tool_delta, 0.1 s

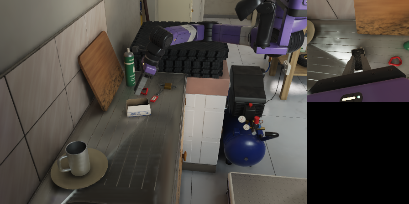R -82 623 1082, -41 91 -6, -15 0 99, 23. Camera 1550, -1 54 84, 100 2 0

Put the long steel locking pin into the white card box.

R500500500
